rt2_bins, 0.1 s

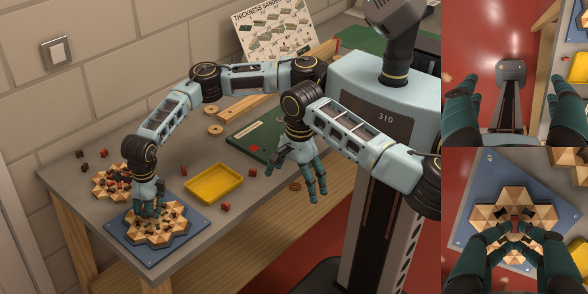R 541 -379 57, -3 -1 -100, -86 -51 3, 5, tips 19 -10 131, 19 12 131, -19 7 130, -19 -8 130. L 345 -51 245, 0 0 -100, 0 -100 0, 112, tips 19 66 131, 19 -66 131, -19 -66 131, -19 66 131. Base. Camera 1040 441 1001, -54 -58 -61, -71 70 -3

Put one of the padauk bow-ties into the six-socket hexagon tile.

0 128 128 126 128 128 128 255 128 128 128 128 128 128 128 128 128 128 128 128 128 128 128 128 128 128 0 128 128 128 128 128 128 128 128 128 128 128 128 128 128 128
